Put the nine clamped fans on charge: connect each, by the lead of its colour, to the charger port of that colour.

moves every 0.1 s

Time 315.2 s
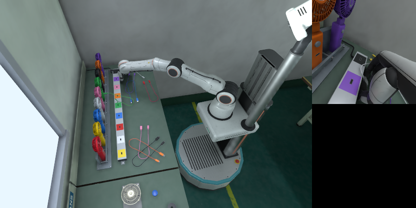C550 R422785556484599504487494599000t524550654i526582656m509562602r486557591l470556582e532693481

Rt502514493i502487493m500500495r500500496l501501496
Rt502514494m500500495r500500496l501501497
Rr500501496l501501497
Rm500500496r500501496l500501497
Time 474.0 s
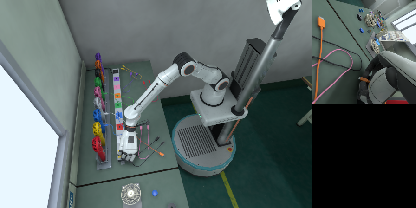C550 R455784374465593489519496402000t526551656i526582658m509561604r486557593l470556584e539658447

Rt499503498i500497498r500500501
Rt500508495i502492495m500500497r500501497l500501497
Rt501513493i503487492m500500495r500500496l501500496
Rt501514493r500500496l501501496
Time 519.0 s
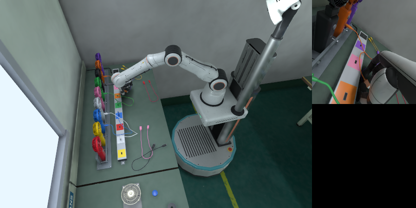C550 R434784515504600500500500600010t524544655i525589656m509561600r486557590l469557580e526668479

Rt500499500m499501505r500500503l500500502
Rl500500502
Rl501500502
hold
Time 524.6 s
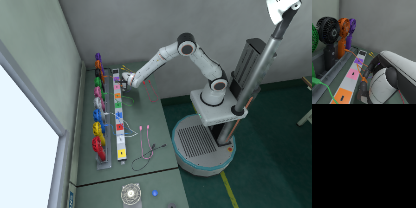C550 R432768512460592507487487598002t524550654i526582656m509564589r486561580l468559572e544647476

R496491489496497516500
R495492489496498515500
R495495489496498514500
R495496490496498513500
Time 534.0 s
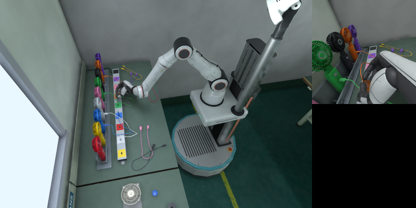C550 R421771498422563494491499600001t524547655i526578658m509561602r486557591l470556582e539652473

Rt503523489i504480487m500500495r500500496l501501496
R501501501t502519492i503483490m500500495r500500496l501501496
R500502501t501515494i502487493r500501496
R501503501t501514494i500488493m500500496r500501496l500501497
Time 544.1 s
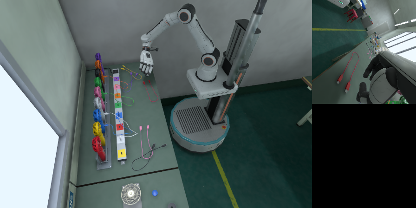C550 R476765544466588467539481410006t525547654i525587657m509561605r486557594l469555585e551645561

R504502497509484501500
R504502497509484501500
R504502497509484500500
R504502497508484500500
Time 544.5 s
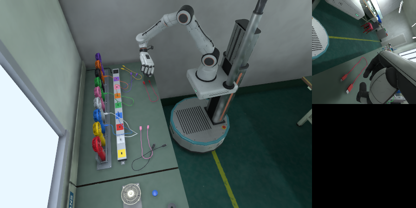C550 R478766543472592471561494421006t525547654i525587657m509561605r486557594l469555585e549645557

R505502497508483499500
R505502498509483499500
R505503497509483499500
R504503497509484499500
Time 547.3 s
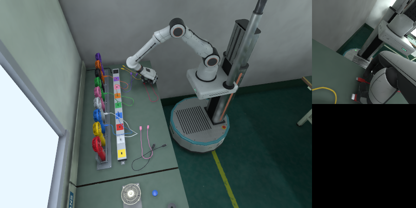C550 R486786544497600506599502513006t525547654i525587657m509561605r486557594l469555585e535655535

R513500501
R511500501500500496500
R507500501501500492500
R502500501501500494500
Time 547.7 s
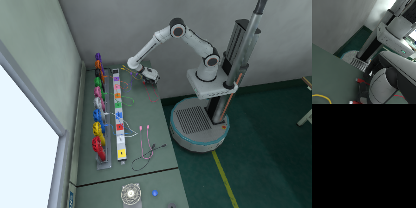C550 R491786544503600506599497513007t525547654i525587657m509561605r486557594l469555585e535656535

hold
R501499500500500499500
hold
Rt500505500i501495500
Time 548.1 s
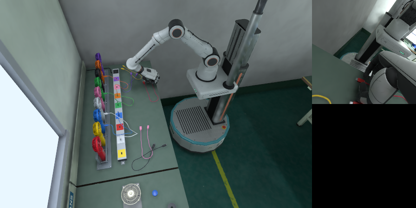C550 R491786544505600507599494513006t525547654i525587657m509561605r486557594l469555585e534657535

hold
Ri501495500
Rt499503500i500495500
Rt500502500i500495500
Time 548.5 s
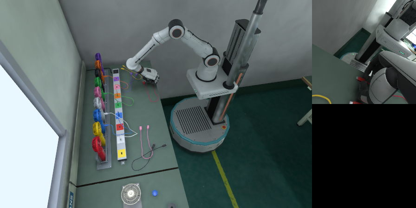C550 R491786544505600507599494513000t524552655i526581657m509561605r486557594l469555585e534657535

Rt500498500i500499499l501500499
Rt500499499i500499498m500500497r500500497l501500497
Rm500500496r500500496l501500496
R501498500t500503499i500497499m500500496r500500496
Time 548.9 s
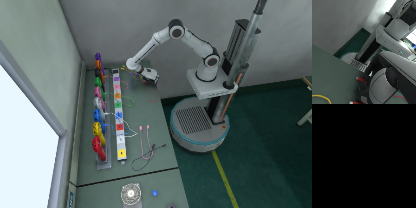C550 R491786544505600507599494513000t524550654i526581656m509562602r486557591l470556582e534657535

R501494500i500498500m500500496r500501497l500501497
R501489500r500501497
R501486501
R498482501500501500500m500500499
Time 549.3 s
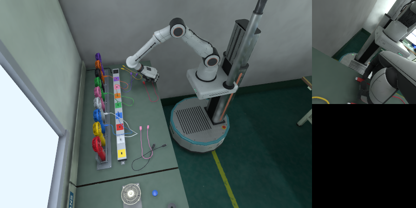C550 R491781544505600507599494513000t524552654i526580656m509562599r486558588l470557580e535655535

R494479502
R487477504499504501500
R478478507498509502500
R474482508496514502500
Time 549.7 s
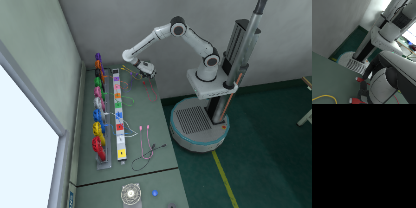C550 R485772546504600505600496506000t524552654i526580656m509562599r486558588l470557579e536654537

R476488507496516503500
R478491507496517504500
R479492506495518504500
R478494507495518504500
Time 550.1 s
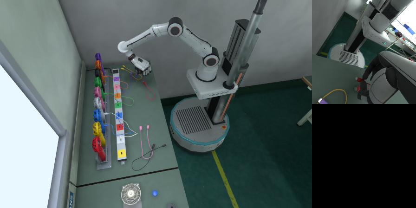C550 R474768548500600498598500480000t524552654i526580656m509562599r486558588l470557579e533658544

R478495507495517504500
R477495506495517504500
R478496506496517504500
R478497506496517504500
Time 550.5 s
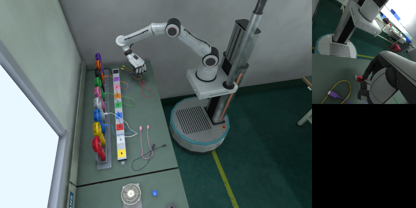C550 R462766551493599492588502452000t524552654i526580656m509562599r486558588l470557579e530663550

R478497506496517505500
R477498507495517505500
R477498507495517505500
R478499507496517504500
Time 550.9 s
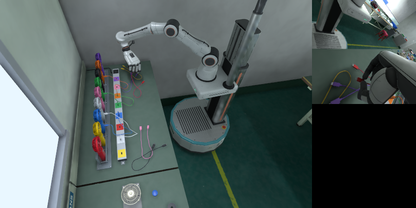C550 R451765553485598488572502430000t524552654i526580656m509562599r486558588l470557579e528667556

R478500506496517504500
R477501506496517505500
R478501506496518505500
R478501506496518505500
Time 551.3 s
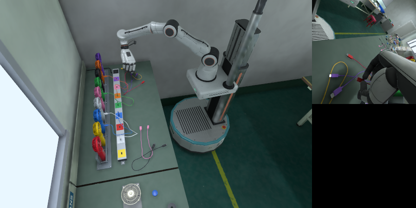C550 R440766556477596487551500414000t524552654i526580656m509562599r486558588l470557579e528670561

R478503506496517505500
R477505506495517505500
R477507506496517505500
R477510506497515504500
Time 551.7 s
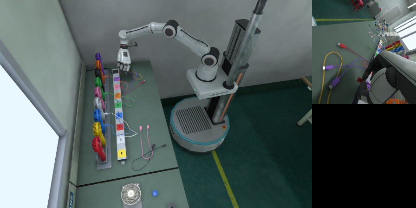C550 R429768559469594488527497404000t524552654i526580656m509562599r486558588l470557579e528673564

R478514506498511503500
R482517504499506503500
R489517502
R496512500
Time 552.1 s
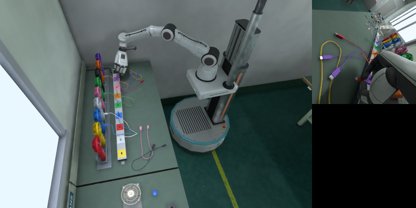C550 R422775561466593489520495402000t524552654i526580656m509562599r486558588l470557579e525680566

R499505500500500501500
hold
hold
hold
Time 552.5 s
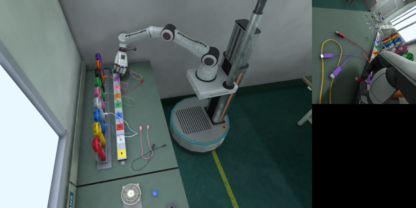C550 R422776561465593489520495402000t524552654i526580656m509562599r486558588l470557579e524681567

hold
hold
R501499498
hold
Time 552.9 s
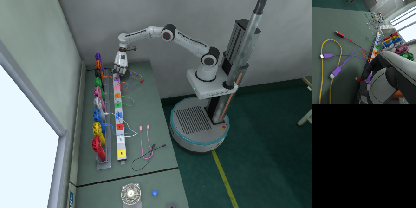C550 R422776560465593489520495402000t524552654i526580656m509562599r486558588l470557579e524681566

hold
hold
R498502497
R495505494
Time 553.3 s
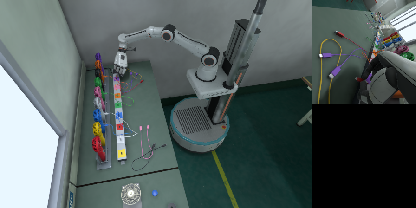C550 R421777559465593488520495402000t524552654i526580656m509562599r486558588l470557579e524682566

R496507494
R498505498
R500505500
R499504500
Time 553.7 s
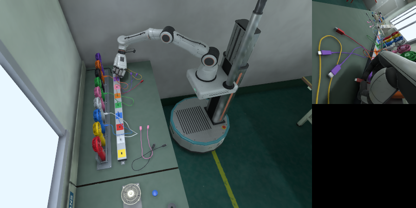C550 R420780559466593489520495402000t524552654i526580656m509562599r486558588l470557579e523685566

R499503500
R499503499
hold
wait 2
R501503500t500501500i500499500
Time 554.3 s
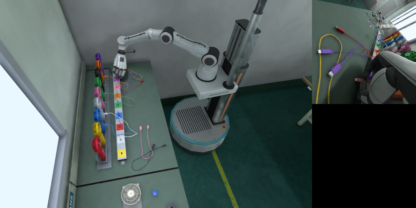C550 R419781558465593489520495402000t525552653i526580656m509562599r486558588l470557579e522686566

R501504500t500500501i500499500
R501507500t500499500i500501500
R501508500
R501506499
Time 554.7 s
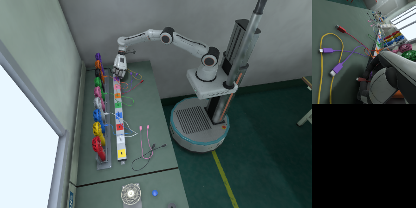C550 R419783559465593489520496402000t525551653i526582657m509562599r486558588l470557579e522687566

R501503499i500499500
hold
Rt500502500i500498499m500500507r500499506l500499505
Rt500508498i501493496m500500503r500500503l500499502
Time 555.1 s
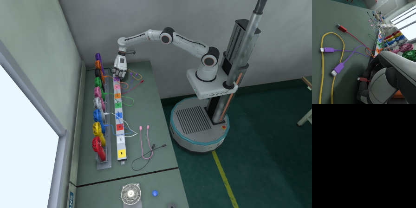C550 R419784559465593489519495402000t525550654i526582657m509561600r486557589l470556580e522687566

Rt501513495i502488493m500501498r499501498l500501498
Rt502514494i503486493m500500495r500500496l501501496
Rt501513494m500500495r500500496l501501496
Rm500500496r500501496l501501497
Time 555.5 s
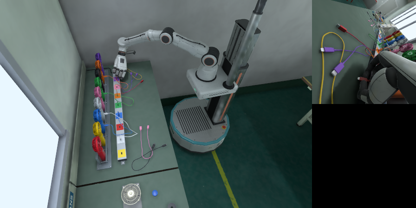C550 R419784559465593489519495402000t525553653i527580656m509562598r486557587l470557579e522687566

Rm500500496r500501496l501501497
Rm500500496r500501496l500501497
Rm500500496r499501496l500501497
hold
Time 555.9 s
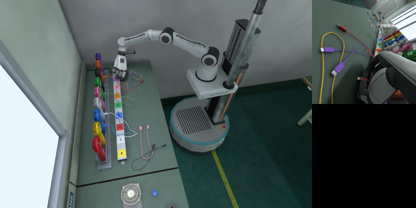C550 R419784559465593489519495402000t525553653i527580656m509562593r486559582l470558575e522687566

Rm500501497r499501497l500501498
R502498500
R504496500m500502498r500502498
R506491500
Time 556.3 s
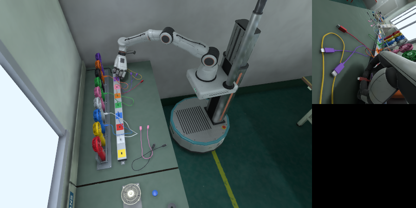C550 R420783559465593489520495402000t525553653i527580656m509563590r486560580l469559573e522686566

R507485501
R509481501
R514479500
R519477498
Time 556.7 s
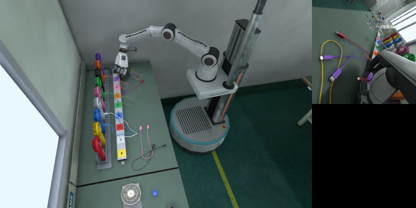C550 R424776559465593489519496402000t524553653i527580656m509564589r486561579l469559572e526678566

R524472498499502501500
R527468499497503502500
R526466500494505505500
R522469500491507506500
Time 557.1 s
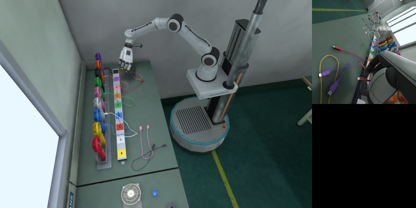C550 R434763559460591487515492401000t524553653i527580656m509564589r486561579l469559572e537660565

R519471500489509508500
R517473501489510509500
R517473501488511509500
R515473501488511510500
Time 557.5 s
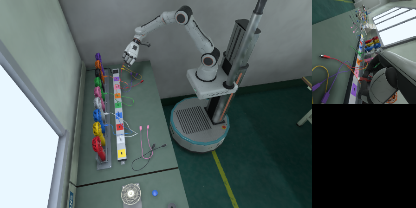C550 R441750559446582480501477403000t524553653i527580656m509564589r486561579l469559572e549648565

R514473502488511510500t503512495
R514472502488511510500
R513471501488510510500
R512472501488510511500
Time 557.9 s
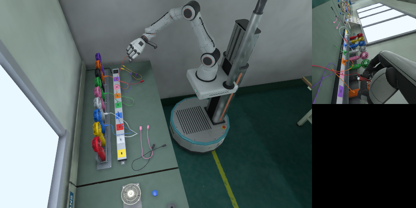C550 R446737560430568478489459409000t525553653i527580656m509564589r486561579l469559572e560640564

R510472502488511511500
R510472502488511510500
R509471502488510510500
R509471502488510511500
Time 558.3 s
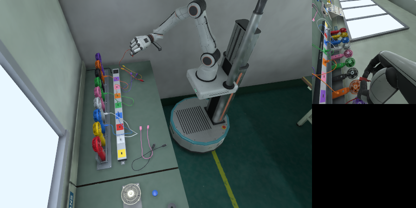C550 R450724561417553480482442421000t525553653i527580656m509564589r486561579l469559572e568635561

R508471502489511511500
R507471501488511511500
R506471501488510511500
R506471502488511511500
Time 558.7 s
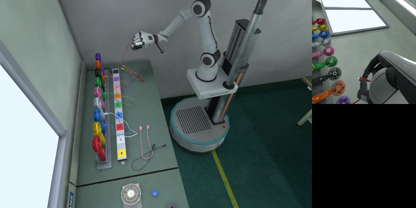C550 R452710563408536487480426436000t525553653i527580656m509564589r486561579l469559572e574632557

R505470502488511511500
R504470501489511511500
R504471502489511511500
R504470502488511512500
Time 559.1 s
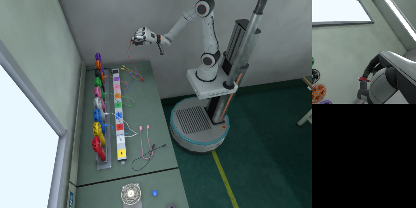C550 R454697565402521499482413453000t525553653i527580656m509564589r486561579l469559572e578629552

R503469502488511512500
R502470502489511511500
R502470502489511511500
R501470502489511512500t502513494
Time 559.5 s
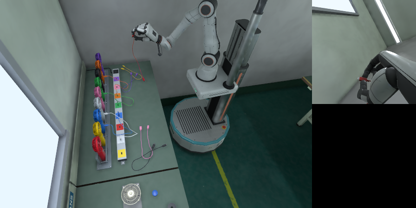C550 R456683567401507514489404472000t525553653i527580656m509564589r486561579l469559572e581628547

R501470502489511512500
R501470502488511511500
R500469502489511511500
R500468503489512512500
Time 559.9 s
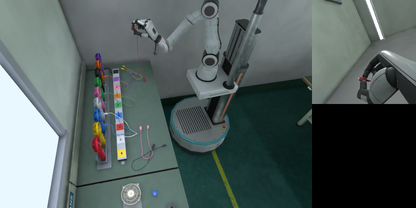C550 R457670570405496531502400490000t526553653i527580656m509564589r486561579l469559572e584627542

R500465503489512511500
R500459504489511511500
R500454506491508508500
R499454506495505505500
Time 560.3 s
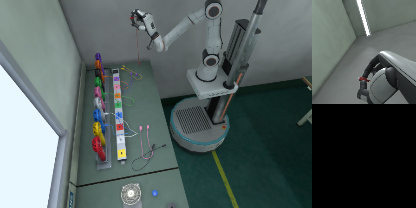C550 R457653573412489546515401505000t526553653i527580656m509564589r486561579l469559572e589626539

R500460505498503503500
R500469504
R500483502
hold
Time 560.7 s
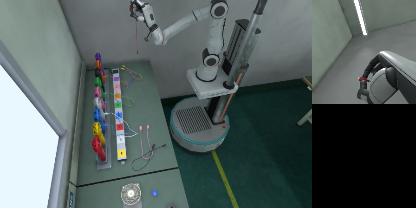C550 R457640575414488549517402507000t526553653i527580656m509564589r486561579l469559572e595625538

R500499499
hold
hold
hold
